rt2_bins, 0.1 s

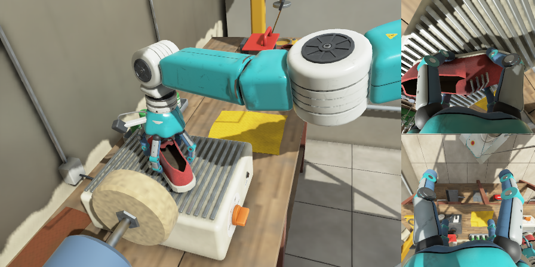R 352 50 1158, 0 0 -100, 0 100 0, 126, tips 0 -73 123, 72 0 123, 0 72 123, -72 0 123. L 407 738 967, 5 9 -99, 69 71 10, 80, tips 0 50 124, 39 0 123, 0 -44 123, -52 0 124. Camera -120 839 1394, 77 -27 -58, -41 -90 -12

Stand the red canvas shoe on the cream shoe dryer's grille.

0 128 128 128 128 128 128 0 128 128 128 128 128 128 128 128 128 128 128 128 128 128 126 128 128 128 123 128 128 128 128 128 128 128 128 128 129 128 128
